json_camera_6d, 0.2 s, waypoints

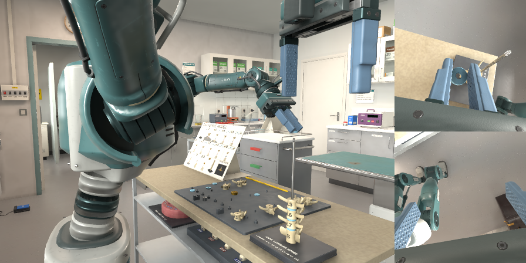R 155 -58 350, 1 100 10, 31 9 -95, 110. L 276 -12 780, 40 76 -51, -83 6 -55, 20. Base. Camera 1233, -1 -100 -10
{"right": {"position": [0.155, -0.058, 0.350], "rotation": [0.950, -0.038, 0.309, 0.312, 0.092, -0.946], "gripper": 0.110}, "left": {"position": [0.276, -0.012, 0.780], "rotation": [0.389, -0.647, -0.656, -0.830, 0.064, -0.555], "gripper": 0.020}, "base": [0.000, 0.000, 0.000]}

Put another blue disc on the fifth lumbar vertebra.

{"right": {"position": [0.155, -0.058, 0.350], "rotation": [0.950, -0.038, 0.309, 0.312, 0.092, -0.946], "gripper": 0.110}, "left": {"position": [0.251, -0.016, 0.744], "rotation": [0.292, -0.640, -0.710, -0.907, 0.051, -0.419], "gripper": 0.017}, "base": [0.000, 0.000, 0.000]}
